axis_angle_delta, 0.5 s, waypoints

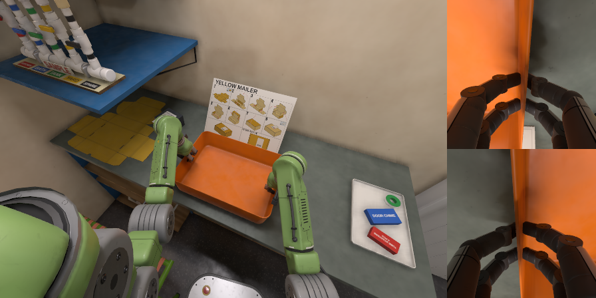R 510 -103 879, 27 -5 -96, 17 98 0, 0, tips 18 -6 146, 18 7 146, -18 6 146, -18 -7 146. L 580 303 879, 27 -5 -96, 17 98 0, 0, tips 18 6 146, 18 -6 146, -18 -6 146, -18 7 146. Base. Head 14 50. Camera 109 20 1559, 62 15 -77, 24 -97 0

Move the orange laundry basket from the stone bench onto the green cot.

right position: 1.2 -5.6 4.5; rotation: 0.02 -0.08 1.00 5.9; thumb: 0.0 2.0 -1.2; index: 0.0 -3.0 -1.9; middle: 0.0 -2.9 -1.8; ring: 0.0 3.0 -1.9
left position: -2.8 -5.3 4.5; rotation: 0.02 -0.05 1.00 5.9; gripper: 0.0; thumb: 0.0 -2.1 -1.2; index: 0.0 2.9 -1.9; middle: 0.0 2.8 -1.8; ring: 0.0 -3.0 -1.9
head: -0.1 -0.1
